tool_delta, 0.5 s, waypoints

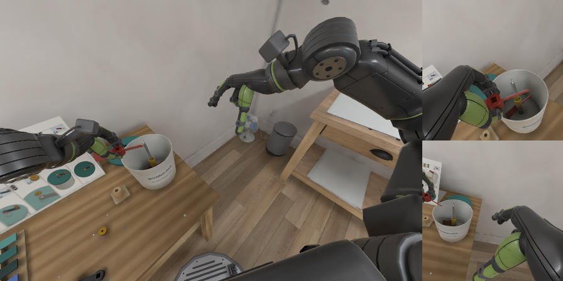R 37 226 313, -38 92 -10, -51 -12 85, 96, tips 15 -12 123, 24 105 124, 6 106 125, -10 40 66, -22 39 59. L -280 338 289, 25 93 26, 40 15 -91, 21, tips 15 -27 124, 24 -63 125, 7 -64 126, -10 -43 56, -22 -42 51. Base. Camera 622, 0 71 70, 100 0 0

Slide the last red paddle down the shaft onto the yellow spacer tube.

R499500500500500500500t500500500i499500500r500500500l500500500 L529428550516492462485t501484496i499506498m500509497r500501500l500500500 B500500500
